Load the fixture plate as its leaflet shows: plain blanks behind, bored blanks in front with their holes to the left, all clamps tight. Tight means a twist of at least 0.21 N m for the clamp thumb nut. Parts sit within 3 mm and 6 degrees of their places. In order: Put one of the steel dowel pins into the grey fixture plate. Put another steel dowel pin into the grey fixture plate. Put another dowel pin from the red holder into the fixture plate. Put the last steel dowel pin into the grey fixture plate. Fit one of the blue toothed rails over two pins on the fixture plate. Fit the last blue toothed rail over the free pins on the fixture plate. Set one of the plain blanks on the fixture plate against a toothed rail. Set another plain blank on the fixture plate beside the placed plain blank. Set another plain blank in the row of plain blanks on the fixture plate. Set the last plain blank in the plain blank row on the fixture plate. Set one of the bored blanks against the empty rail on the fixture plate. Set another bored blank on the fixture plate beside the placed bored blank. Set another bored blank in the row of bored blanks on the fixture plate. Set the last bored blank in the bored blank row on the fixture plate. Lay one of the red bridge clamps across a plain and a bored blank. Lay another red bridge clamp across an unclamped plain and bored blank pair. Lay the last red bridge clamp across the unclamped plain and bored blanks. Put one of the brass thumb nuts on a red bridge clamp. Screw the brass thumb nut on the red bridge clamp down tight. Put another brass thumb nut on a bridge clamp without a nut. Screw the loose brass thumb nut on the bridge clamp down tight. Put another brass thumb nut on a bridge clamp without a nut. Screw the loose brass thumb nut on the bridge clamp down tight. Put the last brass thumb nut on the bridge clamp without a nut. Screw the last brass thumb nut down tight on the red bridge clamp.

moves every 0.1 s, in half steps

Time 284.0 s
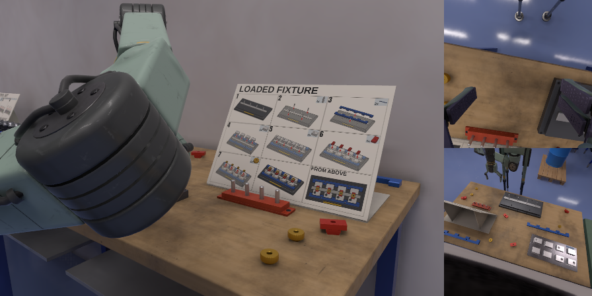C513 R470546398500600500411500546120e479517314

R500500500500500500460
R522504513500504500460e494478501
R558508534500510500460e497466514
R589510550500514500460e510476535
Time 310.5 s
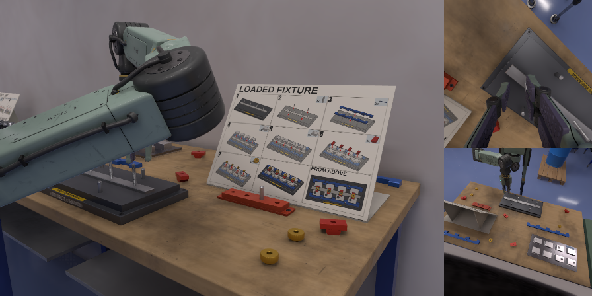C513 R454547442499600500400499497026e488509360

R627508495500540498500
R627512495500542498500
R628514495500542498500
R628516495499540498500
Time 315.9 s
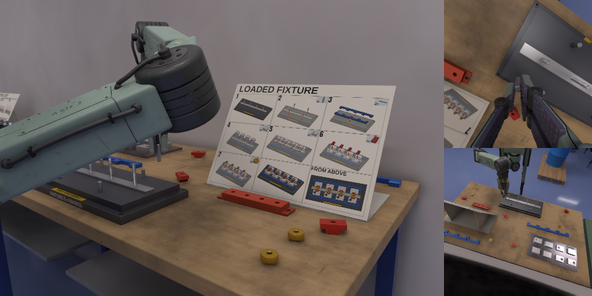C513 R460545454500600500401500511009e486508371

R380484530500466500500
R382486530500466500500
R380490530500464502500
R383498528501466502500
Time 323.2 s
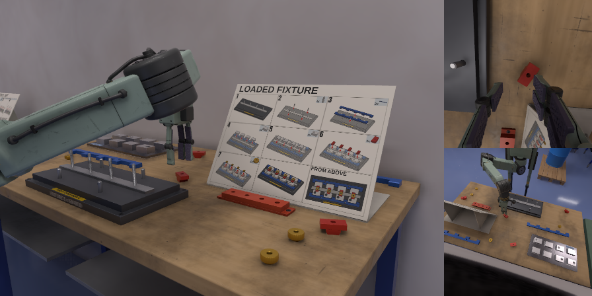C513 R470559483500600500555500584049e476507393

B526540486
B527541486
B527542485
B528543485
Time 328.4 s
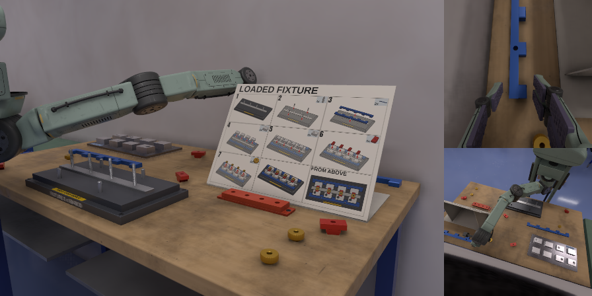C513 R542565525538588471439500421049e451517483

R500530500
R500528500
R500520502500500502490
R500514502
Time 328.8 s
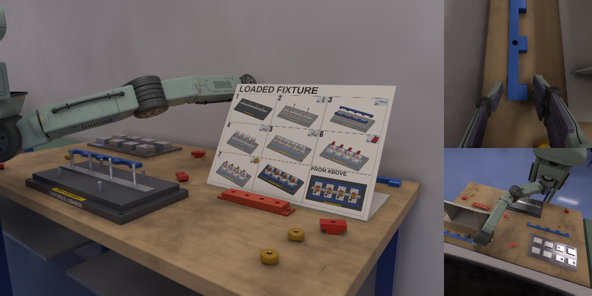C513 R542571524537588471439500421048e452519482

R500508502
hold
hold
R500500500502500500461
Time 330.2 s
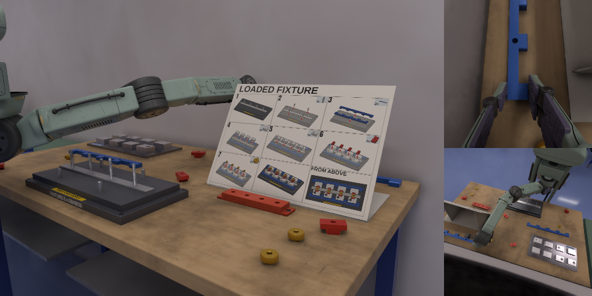C513 R542572525537589472439500421033e452519482

R500498500
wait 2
R494498509
R486498517
R477498528
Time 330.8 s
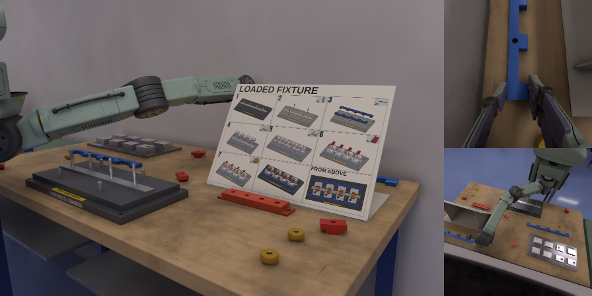C513 R540571527536589472439500421033e452519482

R471498534
R461498542
R452498546
R441498552
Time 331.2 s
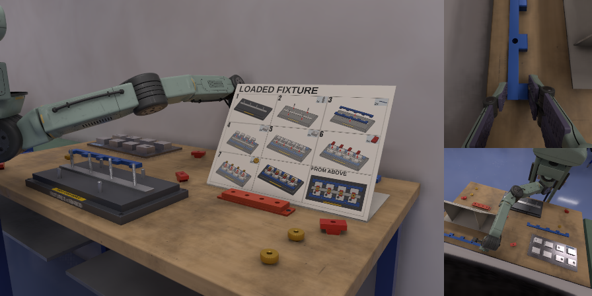C513 R531571536537589471438500421033e451517484

R431500556
R427500557
R424498560
R420498561500500500500
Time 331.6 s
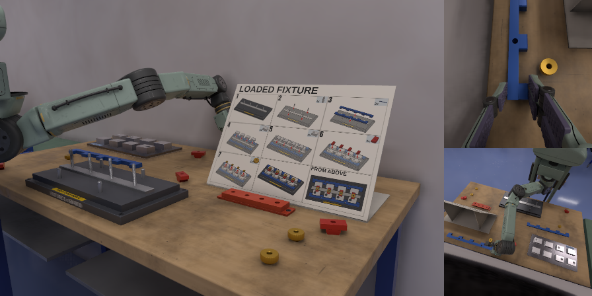C513 R516571549537588471438500421033e449514487

R418500561
R418500561
R418498561
R418498559
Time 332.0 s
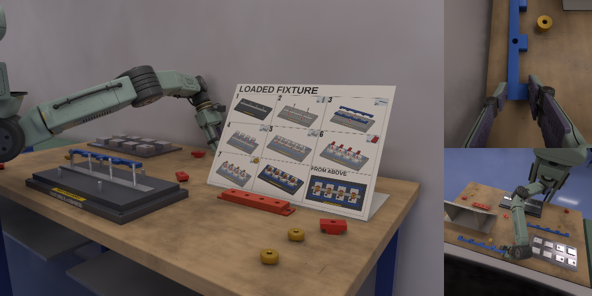C513 R498571562537588471438500421033e447512493

R421498558
R426500555
R431500550
R438500545
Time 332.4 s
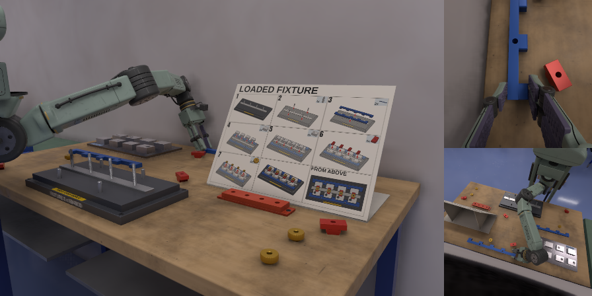C513 R484571572537588471438500421033e443512501

R446500539
R455500533
R463500528
R475498519
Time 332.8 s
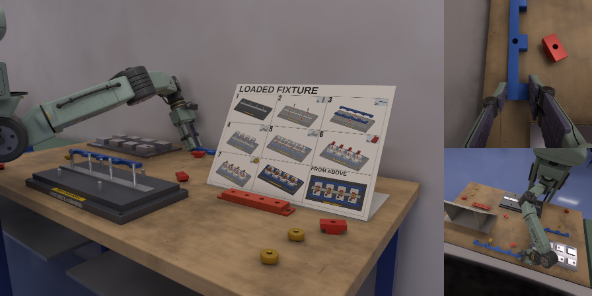C513 R473571580537588471438500421033e439513508

R482498514
R492498506
hold
hold
hold
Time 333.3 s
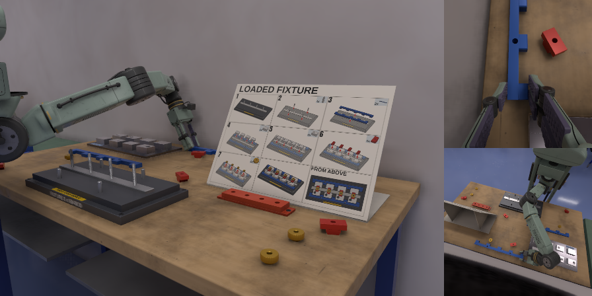C513 R472571581537588471438500421033e438513509

R500498500500498500514
hold
hold
hold
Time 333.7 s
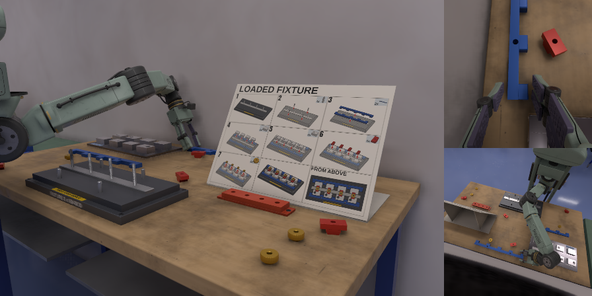C513 R472571581537588471439500421045e438512509

hold
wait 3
R500498500
R500494500
R499478496503500505500
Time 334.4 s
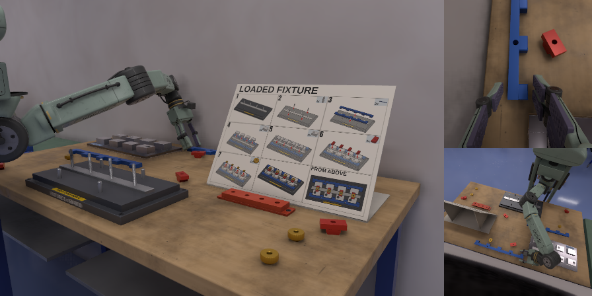C513 R472570581537588471439500421048e438512509

R501454488508500510500
R509448463513502515504
R521464429514502518500
R540484407512500519500
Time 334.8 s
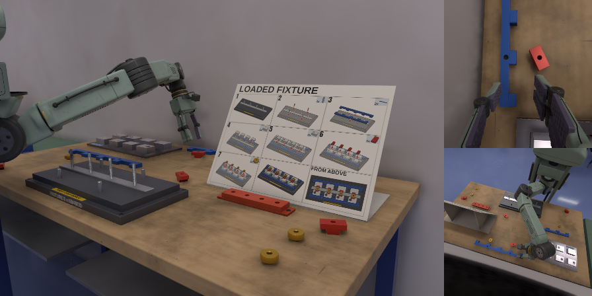C513 R475561570527594480439501421052e443507497

R562490400512500519500
R584492413512502517500
R604492434512502517500
R610498460514500518500
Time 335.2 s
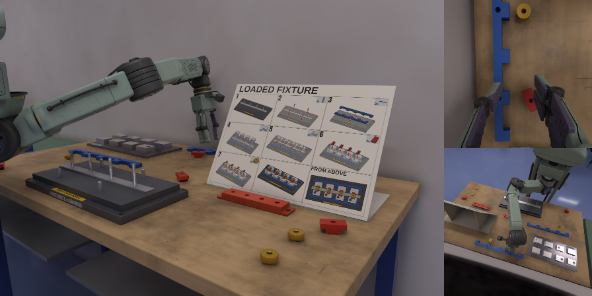C513 R491559555516598488438500421052e449508478

R603504483514500518500
R579520494512500517500
R543546502512500517500
R516548504510500511500
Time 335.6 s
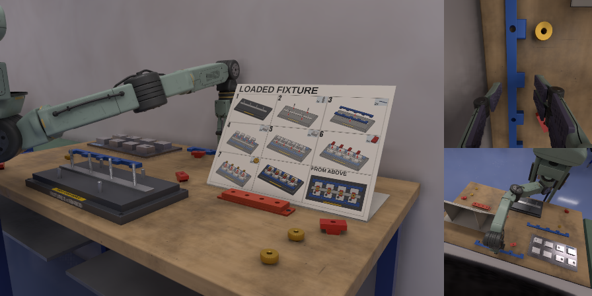C513 R507564552502600498438499421052e451516483

R505528503
R500506502502500500500
hold
R500500500
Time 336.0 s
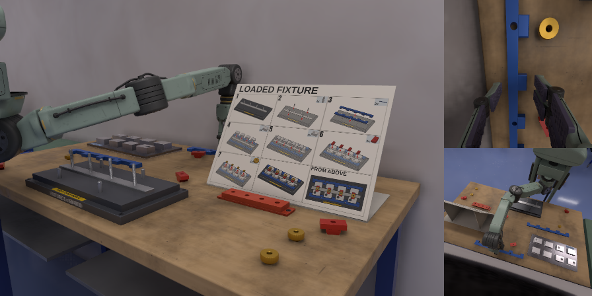C513 R508567553500600500438500421052e452518483

R502506500
R502514500
R500522500
R500522500
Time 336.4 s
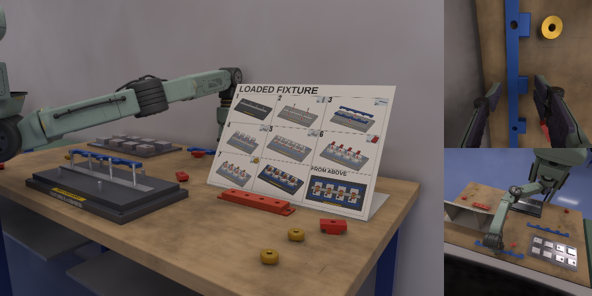C513 R508571553500600500438500421052e452519482

R500518500500500500486
R500510500
R500506500
hold
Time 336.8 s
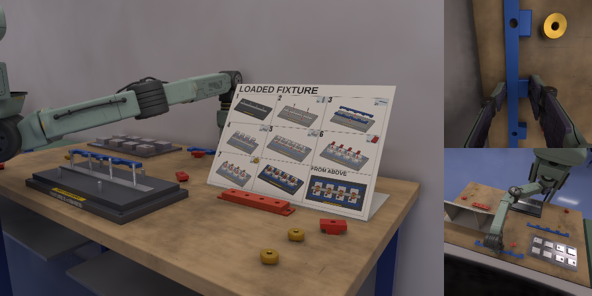C513 R508573553500600500438500421038e452521482

R500500500500500500462
hold
hold
hold
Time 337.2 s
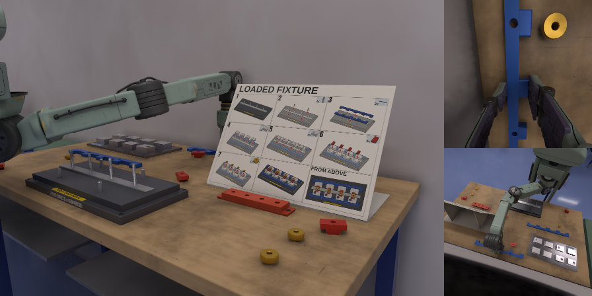C513 R508573553500600500438500421034e452521482

R500498500
R500486500
R500470500
R500450502
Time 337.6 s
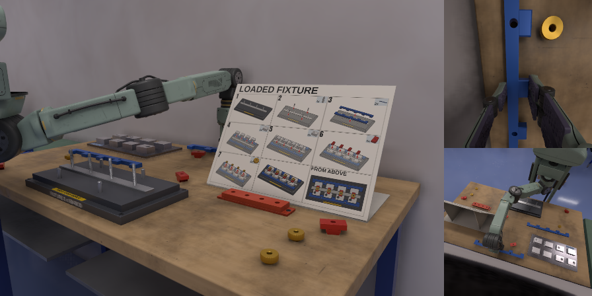C513 R508569553499600500438500421034e452520482

R500442502
R498462500
hold
R500498500
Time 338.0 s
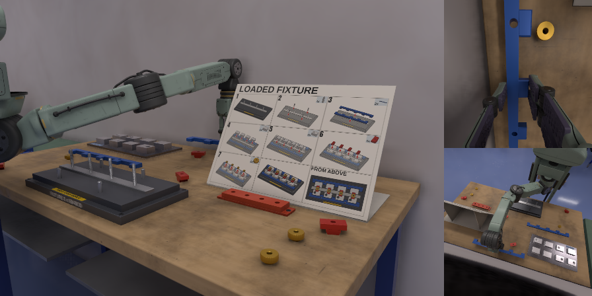C513 R508563553500600500438500421034e451516484

hold
hold
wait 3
R500500500
hold
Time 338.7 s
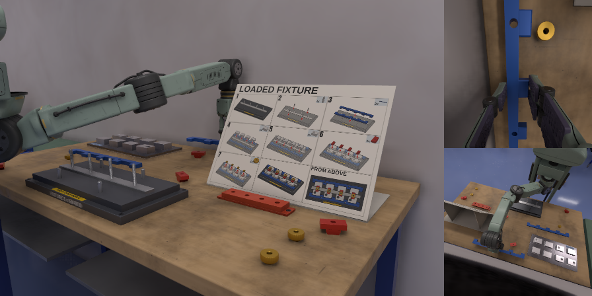C513 R508563553500600500438500421034e451516484

hold
hold
R461490493500486500500
R420482483500474500500
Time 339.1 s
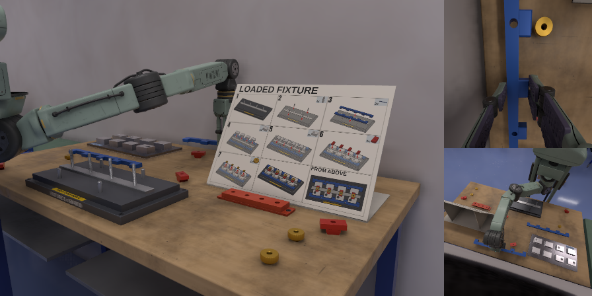C513 R505563553500600500441500419034e451516481

R391478473500468500500
R379480466500470502500
R375486456500472502500e499484407
R381486448500478502500e493486414
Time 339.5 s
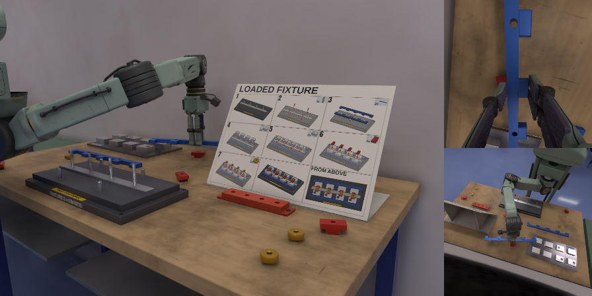C513 R478559544502600500462501407034e452510460

R387486439499482504500
R387486428499486504500
R396486418499490504500
R403486407
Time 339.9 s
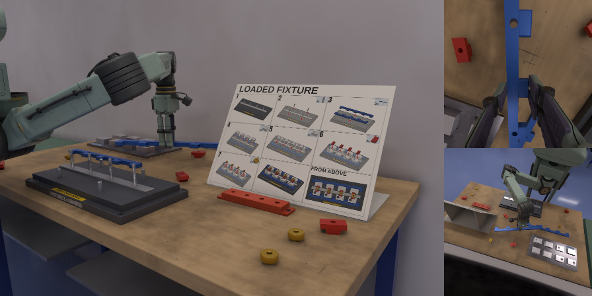C513 R455557529501600500471501404034e448506442

R413486399500502502500
R424486394500506502500e460500398
R434486386499514504500
R443488384499520504500
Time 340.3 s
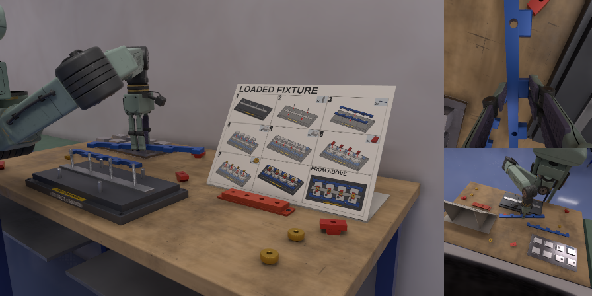C513 R439554506501600501464501407034e439505419

R452488380498528501500
R461486378498534501500
R472488391500536502500
R481492413500534502500e426522429
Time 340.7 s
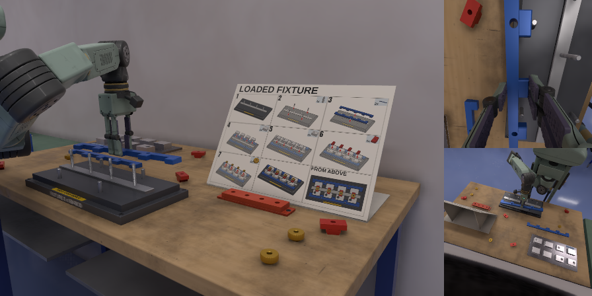C513 R432552484501600501446501416034e420507396

R491504451498520501500e460518462
R498514483
R500512498
hold
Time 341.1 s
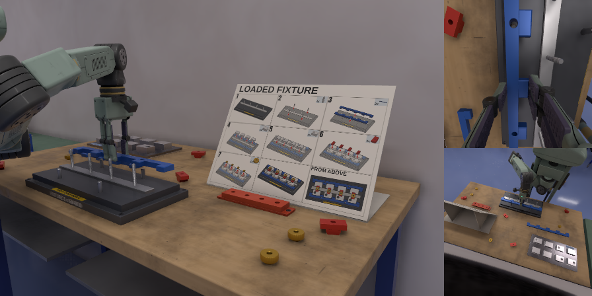C513 R431555478500600499439500421034e415510391

R500498500502502500500
hold
hold
R502504500
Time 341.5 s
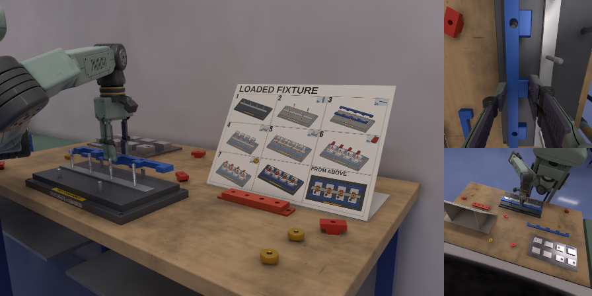C513 R431555478500600500438500422034e415510391

R501512502
R500518502
R500522500
R500526498
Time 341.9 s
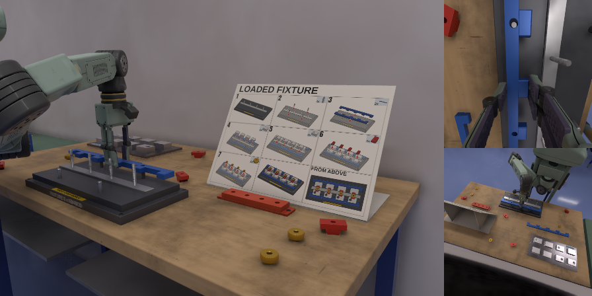C513 R431559478500600500438500422034e415512391

R500528500
R500522500
R500514500
R498506500
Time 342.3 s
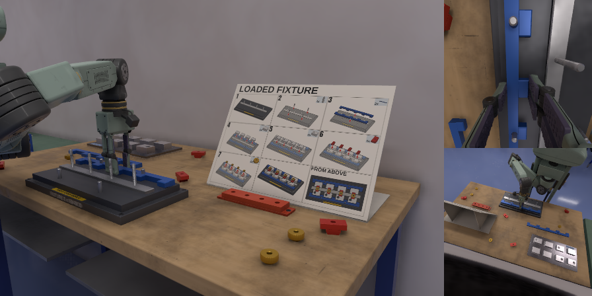C513 R431564478500600500438500422034e416514390

hold
hold
R500502500500500500514
hold
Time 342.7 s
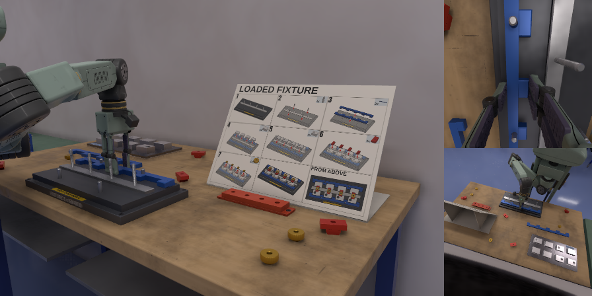C513 R431564478500600500438500422036e416514390

hold
hold
hold
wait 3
R500496500
